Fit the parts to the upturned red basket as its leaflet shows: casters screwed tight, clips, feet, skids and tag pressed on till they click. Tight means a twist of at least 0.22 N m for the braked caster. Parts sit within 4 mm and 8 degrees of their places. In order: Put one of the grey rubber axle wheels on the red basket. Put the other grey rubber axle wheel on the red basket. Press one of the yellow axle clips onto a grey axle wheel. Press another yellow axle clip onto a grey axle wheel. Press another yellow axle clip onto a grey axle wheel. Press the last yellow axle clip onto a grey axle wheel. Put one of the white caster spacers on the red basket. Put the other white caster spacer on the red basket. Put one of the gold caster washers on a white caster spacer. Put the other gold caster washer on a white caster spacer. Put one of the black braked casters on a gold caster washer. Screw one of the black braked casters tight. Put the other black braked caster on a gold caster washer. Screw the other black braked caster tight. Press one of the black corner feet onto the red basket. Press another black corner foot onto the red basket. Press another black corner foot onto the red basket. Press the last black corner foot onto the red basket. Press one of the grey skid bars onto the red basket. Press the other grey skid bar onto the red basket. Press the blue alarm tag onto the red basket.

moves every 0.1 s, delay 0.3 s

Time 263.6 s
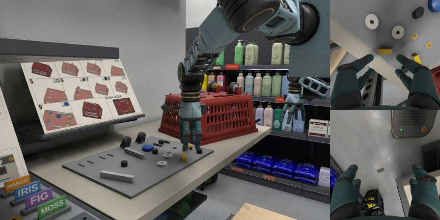C510 R660567553500600500414500449112t519434631i519566631m481566631r481434631e699537492 L516561438500600500494500600048t518532631i519468631m481468631r481532631e536471373

L501520500
L500522500
L501520500e493505507
L501516499
L501509499
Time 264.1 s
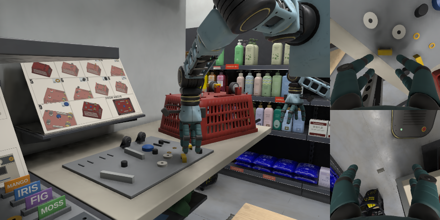C510 R660567553500600500414500449112t519434631i519566631m481566631r481434631e699537492 L516565438500600500494500600048t518532631i519468631m481468631r481532631e534471375

hold
hold
Lt500494500i500506500m500506500r500494500
Lt500488500i500512500m500512500r500488500
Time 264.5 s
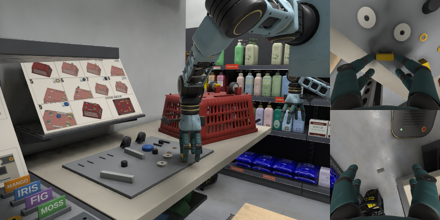C510 R660567553500600500414500449112t519434631i519566631m481566631r481434631e699537492 L516571438500600500494500600048t518532631i519468631m481468631r481532631e531473377

Lt500488500m500512500r500488500
L501500500t500496499i500504499m500505499r500495499
Lt500487495i500521493m500519493r500481493
Lt500476489i500537482m500532483r500468483
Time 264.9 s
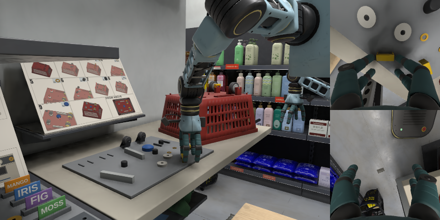C510 R660567553500600500414500449112t519434631i519566631m481566631r481434631e699537492 L516571438500600500494500600039t518527631i519472631m481472631r481528631e531473377

Lt500471486i500544475m500538477r500463477
Lm500525484r500475484
Lt501470486i500546473m500523486r500478486
hold
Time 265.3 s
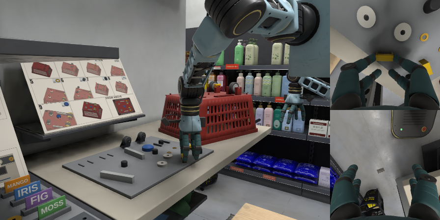C510 R660567553500600500414500449112t519434631i519566631m481566631r481434631e699537492 L516571438500600500494500600031t518522630i519475631m481490626r481510626e531473377

hold
L501494500
L501487503t499471487i500545474m500522485
L502476512500502500500
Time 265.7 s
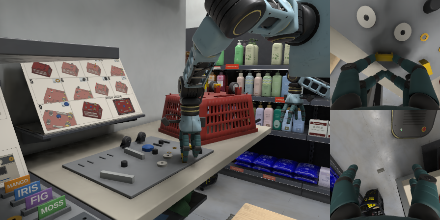C510 R660567553500600500414500449112t519434631i519566631m481566631r481434631e699537492 L516571438500600500494500600030t519521630i519475631m481495625r481505625e531473377

L503467523500504500500t500472488i500544475m500521486r500479486
L505458536500508500500
L507451545500511500500
L509447550500514500500t500473488i500543476m500520487r500479487
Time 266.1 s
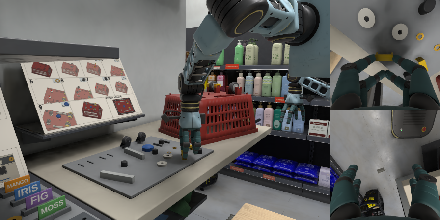C510 R660567553500600500414500449112t519434631i519566631m481566631r481434631e699537492 L516567440500600500494500600030t518521630i519475631m481496625r481505625e532472377

L512445551499516500500
L517445550499517500500i500543477m500519488r500480488
L521445549499518500500t500474489
L528447547500519500500i501542478r500481488
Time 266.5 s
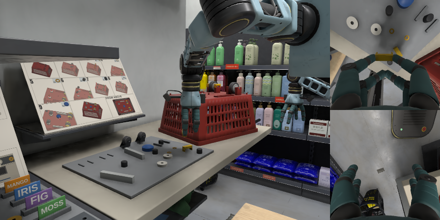C510 R660567553500600500414500449112t519434631i519566631m481566631r481434631e699537492 L518551454500600500506500600030t519521630i519475631m481496625r481506625e527472382

L535450545500519500500m500518488
L543457546500519500500e478487558
L548465547499520499500e481483567
L552474549499520499500t500475490i501541479r500482489e487481576
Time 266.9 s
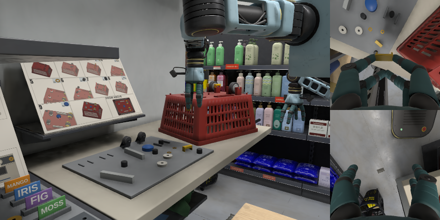C510 R660567553500600500414500449112t519434631i519566631m481566631r481434631e699537492 L524533471499600499527501596030t519521630i519475631m481495625r481505625e517472396

L554481551499520500500e494483580
L556486552500519500500e502483580
L557488552501519500500
L557489551501518499500
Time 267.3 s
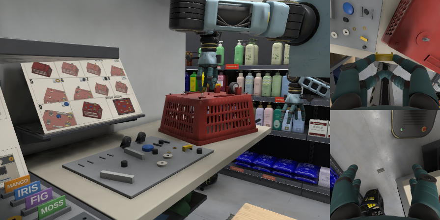C510 R660567553500600500414500449112t519434631i519566631m481566631r481434631e699537492 L540520487499600498549502587030t519521630i519475631m481495625r481505625e511467418

L557489551501517499500i501540479m500517489
L556490551501515499500
L555491550501514500500
L549494545501511500500t499476490i501540479
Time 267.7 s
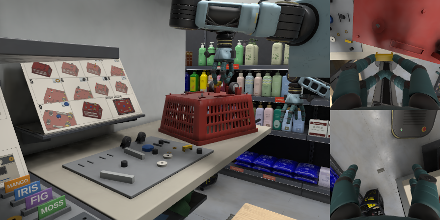C510 R660567553500600500414500449112t519434631i519566631m481566631r481434631e699537492 L559515506498600498567503574030t519521630i519475631m481495625r481505625e513461446

L542497538501509500500i501540479e536495543
L531500527i501540479
L520502517t500475490i501541478
L510503508i501541478
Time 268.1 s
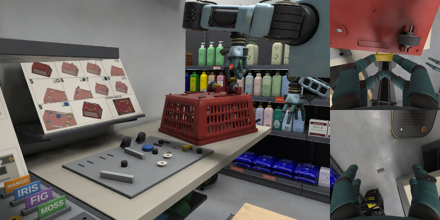C510 R660567553500600500414500449112t519434631i519566631m481566631r481434631e699537492 L578512523498600497579504562030t519521630i519475631m481495625r481505625e526459469

Li501541478
Li501541479
Li501541479
Li501541479
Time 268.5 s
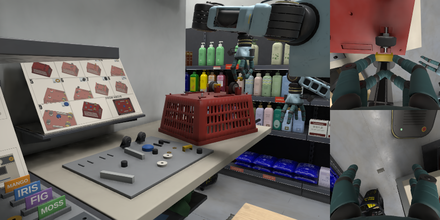C510 R660567553500600500414500449112t519434631i519566631m481566631r481434631e699537492 L586512531498600498581503558030t518521630i519475631m481495625r481505625e534458477

Lt500476490i501540479
Li501540478
L500500498i501540478
L499500497i501541478
Li501541478
Lt501475490i501541478
L500499499i501541478
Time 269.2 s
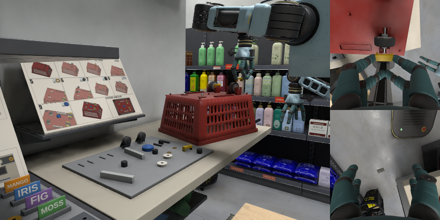C510 R660567553500600500414500449112t519434631i519566631m481566631r481434631e699537492 L587513531498600498581503558030t518521630i519475631m481495625r481505625e534458477

Li501541478
Li501541478
L500503499i501541478
L500509499501501499500i501541478
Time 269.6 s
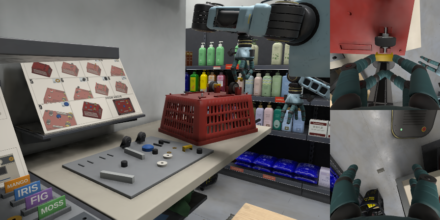C510 R660567553500600500414500449112t519434631i519566631m481566631r481434631e699537492 L586513531498600498581503558030t519521630i519475631m481495625r481505625e533458477

L500514499i502541478
L499515499501501499500t499476490i502540478
L499514498500501499500i502540478
L499512498i502540478
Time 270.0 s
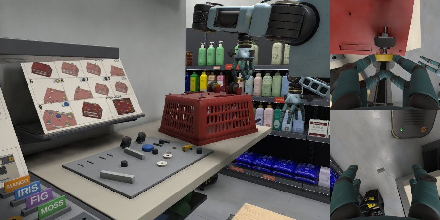C510 R660567553500600500414500449112t519434631i519566631m481566631r481434631e699537492 L586514531498600499582502558030t519521630i519475631m481495625r481505625e533459477

L500511499i502541478
L500510499i502541478
L500510499i502541478
L500509498i502541478
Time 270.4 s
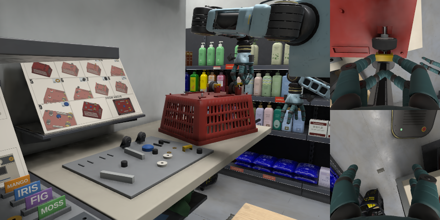C510 R660567553500600500414500449112t519434631i519566631m481566631r481434631e699537492 L586519531499600499582501557030t518521630i519475631m481495625r481505625e533461477

L500508498i502541478
Li502541478
L500504499t501475490i502541477m500518488r500481488
L500499499i502541477
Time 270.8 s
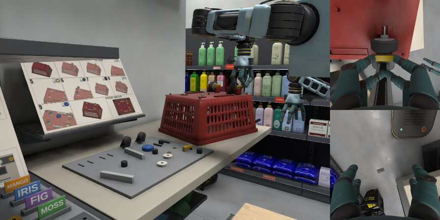C510 R660567553500600500414500449112t519434631i519566631m481566631r481434631e699537492 L586522531499600499582501557030t518521630i519475631m481495625r481505625e533463477

L500497499i502542477
L500497499i502541477
Li502541477
Li502541477
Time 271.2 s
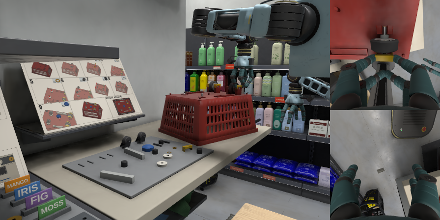C510 R660567553500600500414500449112t519434631i519566631m481566631r481434631e699537492 L586522531499600500582501557030t518522630i519475631m481495625r481505625e533463477

Lt500475490i502541478r500482489
Li502541478m500517489
Lt500487496i501523492m500509495r500491495
Lt501500500i500500499m500500499r500499500
Lt500502500i500498500m500498500r500502500
Lt500504500i500496500m500496500r500504500
Lt500509500i500492500m500485503r500516503
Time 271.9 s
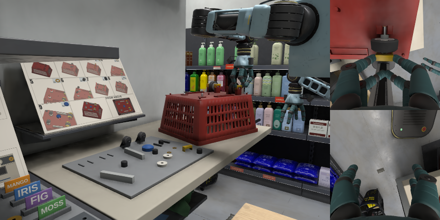C510 R660567553500600500414500449112t519434631i519566631m481566631r481434631e699537492 L586522531499600499582501557031t518522631i519475631m481495626r481506625e533463477

Lt500509500i500491500m500481504r500519504
Lt500505500i500495500m500482504r500518504
Lt500501500i500501500m500487503r500513503
hold
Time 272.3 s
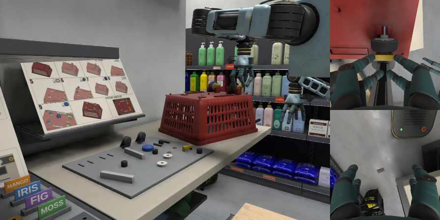C510 R660567553500600500414500449112t519434631i519566631m481566631r481434631e699537492 L586521531499600499582501557043t519529631i519469631m481487627r481514627e533463477

Lm500495501
L500497498r500502500
L500491498r500502500
L496486494500498500500t500501500i500499500m500498500r500502500
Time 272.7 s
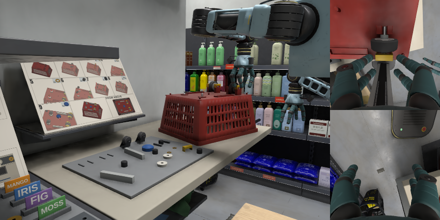C510 R660567553500600500414500449112t519434631i519566631m481566631r481434631e699537492 L586521531499600499582501557048t519531631i519468631m481471631r481529631e533463477

L488485487500495500500
L477486477500488500500
L469489469500479500500r500501500
L463492463500470500500
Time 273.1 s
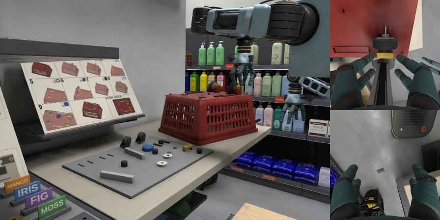C510 R660567553500600500414500449112t519434631i519566631m481566631r481434631e699537492 L586518530499600499582501558048t519532631i519468631m481469631r481531631e532462477

L459495460500463500500
L458496460499458500500
L460496460499456500500e477498449
L462497462499455500500e481499449
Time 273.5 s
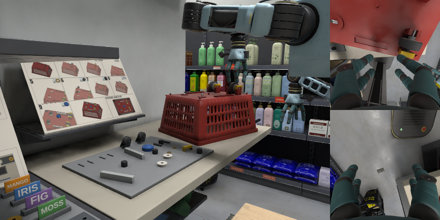C510 R660567553500600500414500449112t519434631i519566631m481566631r481434631e699537492 L575515520500600500564500577049t519532631i519468631m481468631r481532631e523460466

L463497463499455500500e485500449
L464499464499455500500
L465501465499455500500
L466505467499455500500
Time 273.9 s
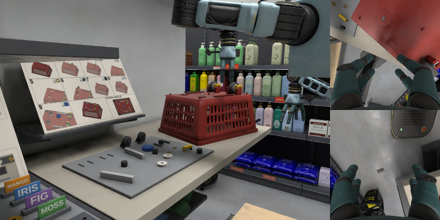C510 R660567553500600500414500449112t519434631i519566631m481566631r481434631e699537492 L560514507500600500516500599049t519532631i519468631m481468631r481532631e514459448

L467509468499455500500
L468513469499456500500
L469517470499456500500
L470520471499456501500
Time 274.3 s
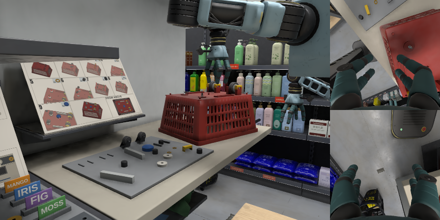C510 R660567553500600500414500449112t519434631i519566631m481566631r481434631e699537492 L548514495501600501463500593049t519532631i519468631m481468631r481532631e511462430

L472524472499455501500
L473528473499455501500
L474531475499456500500
L474535476499456500500
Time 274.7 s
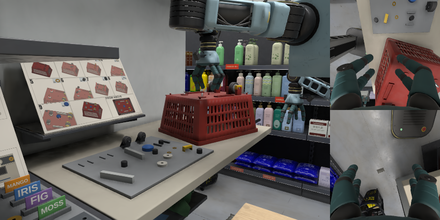C510 R660567553500600500414500449112t519434631i519566631m481566631r481434631e699537492 L537520485501600501420500560049t519532631i519468631m481468631r481532631e511466414

L475538477499456500500
L475543478499456501500
L475548479500456501500
L476550481500459501500
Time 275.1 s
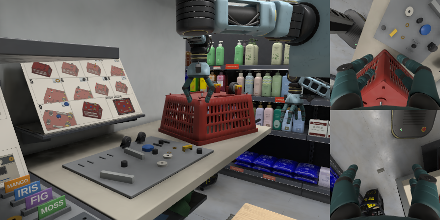C510 R660567553500600500414500449112t519434631i519566631m481566631r481434631e699537492 L527532477501600500400501510049t519532631i519468631m481468631r481532631e515471402

L478550483500463501500
L483544486500473501500
L489533491500485501500
L495520495
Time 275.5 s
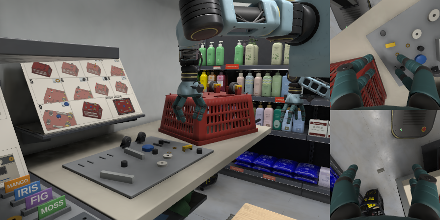C510 R660567553500600500414500449112t519434631i519566631m481566631r481434631e699537492 L518549470501600500409501459049t519532631i519468631m481468631r481532631e517473396

L499509498
hold
hold
hold
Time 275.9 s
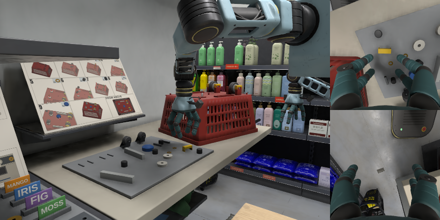C510 R660567553500600500414500449112t519434631i519566631m481566631r481434631e699537492 L514560467500600500418500443049t519532631i519468631m481468631r481532631e517474397

hold
hold
L502499501
hold
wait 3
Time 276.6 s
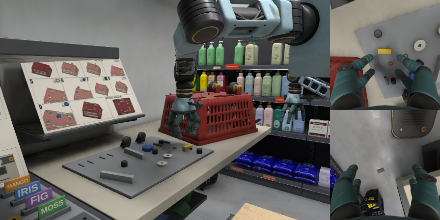C510 R660567553500600500414500449112t519434631i519566631m481566631r481434631e699537492 L514561467500600500418500443049t519532631i519468631m481468631r481532631e517474397

L501506499
L501513499
L502520499
L502522499
L502520499
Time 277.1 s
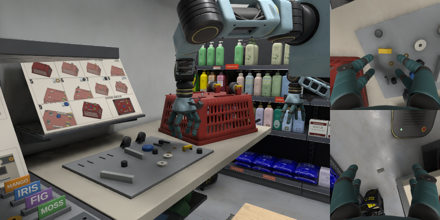C510 R660567553500600500414500449112t519434631i519566631m481566631r481434631e699537492 L514561467500600500418500443049t519532631i519468631m481468631r481532631e517474397

L501516499
L501510500
hold
hold
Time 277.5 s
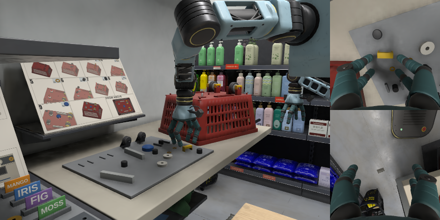C510 R660567553500600500414500449112t519434631i519566631m481566631r481434631e699537492 L514569467500600500418500443049t519532631i519468631m481468631r481532631e515475400

Lt500494500i500506500m500506500r500494500
Lt500488500i500512500m500512500r500488500
Li500512500
Lt500495500i500505500m500504500r500496500
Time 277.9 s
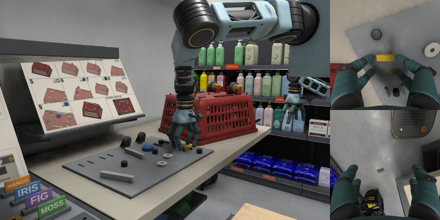C510 R660567553500600500414500449112t519434631i519566631m481566631r481434631e699537492 L514571467500600500418500443049t519532631i519468631m481468631r481532631e515476402

Lt500493497i500513496m500511496r500489496
Lt500481492i500530487m500526488r500474488
Lt500472486i500543475m500539477r500461477
Lm500531480r500469480
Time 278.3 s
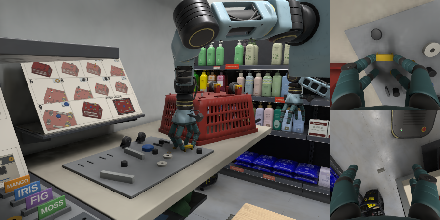C510 R660567553500600500414500449112t519434631i519566631m481566631r481434631e699537492 L514571467500600500418500443034t519524631i519474632m481478631r481522631e515476402

Lt500470486i500545473m500523485r500477485
Lt500471487
hold
hold
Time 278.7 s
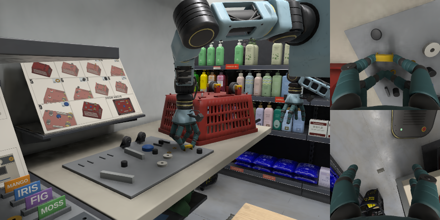C510 R660567553500600500414500449112t519434631i519566631m481566631r481434631e699537492 L514571467500600500418500443030t519522629i519476631m481495624r481505624e515476402

L501493500
L501484501
L502468503
L504454507
L507440513
L510432519
